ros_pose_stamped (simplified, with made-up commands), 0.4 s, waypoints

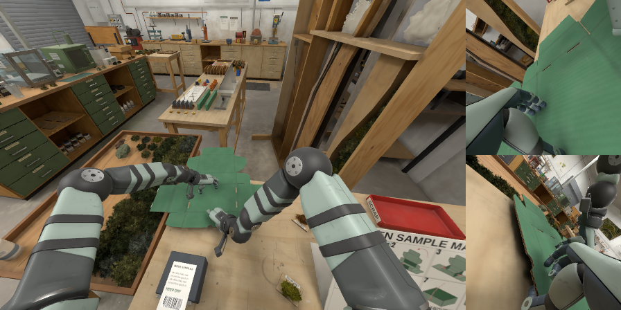R 420 76 10, 18 15 -97, 72 65 24, 23, tips 15 14 91, 13 64 91, 5 37 63, -8 34 56. L 578 119 14, 3 -1 -100, -50 87 -2, 67, tips 5 1 103, 17 -77 106, 3 -80 105, -10 -82 102. Base. Head 0 43. Camera 131 0 665, 73 0 -68, 0 -100 0
right_pose: {position: {x: 0.4199, y: 0.0755, z: 0.0102}, orientation: {x: 0.402, y: 0.908, z: 0.106, w: 0.054}}
right_gripper: {position: 0.0232}
right_thumb: {thumb_x: 0.0149, thumb_y: 0.0143, thumb_z: 0.0911}
right_index: {index_x: 0.0135, index_y: 0.0635, index_z: 0.0914}
right_middle: {middle_x: 0.0051, middle_y: 0.0366, middle_z: 0.0626}
right_ring: {ring_x: -0.0083, ring_y: 0.0335, ring_z: 0.0558}
left_pose: {position: {x: 0.5783, y: 0.1191, z: 0.0139}, orientation: {x: -0.256, y: 0.966, z: -0.007, w: 0.016}}
left_gripper: {position: 0.0669}
left_thumb: {thumb_x: 0.0052, thumb_y: 0.0009, thumb_z: 0.1034}
left_index: {index_x: 0.0171, index_y: -0.0769, index_z: 0.1058}
left_middle: {middle_x: 0.0031, middle_y: -0.0803, middle_z: 0.1049}
left_ring: {ring_x: -0.0104, ring_y: -0.0817, ring_z: 0.1022}
base: {forward: 0.0000, left: 0.0000, turn_left: 0.000}
head: {pan: 0.001, tilt: 0.749}

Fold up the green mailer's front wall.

right_pose: {position: {x: 0.4275, y: 0.0761, z: 0.0261}, orientation: {x: 0.402, y: 0.908, z: 0.106, w: 0.053}}
right_gripper: {position: 0.0216}
right_thumb: {thumb_x: 0.0121, thumb_y: 0.0163, thumb_z: 0.0902}
right_index: {index_x: 0.0130, index_y: 0.0634, index_z: 0.0913}
right_middle: {middle_x: 0.0050, middle_y: 0.0366, middle_z: 0.0627}
right_ring: {ring_x: -0.0080, ring_y: 0.0335, ring_z: 0.0554}
left_pose: {position: {x: 0.5709, y: 0.1235, z: -0.0097}, orientation: {x: -0.258, y: 0.966, z: 0.000, w: 0.004}}
left_gripper: {position: 0.0685}
left_thumb: {thumb_x: 0.0128, thumb_y: 0.0007, thumb_z: 0.1044}
left_index: {index_x: 0.0179, index_y: -0.0804, index_z: 0.1056}
left_middle: {middle_x: 0.0035, middle_y: -0.0796, middle_z: 0.1051}
left_ring: {ring_x: -0.0105, ring_y: -0.0816, ring_z: 0.1022}
base: {forward: 0.0002, left: 0.0001, turn_left: 0.000}
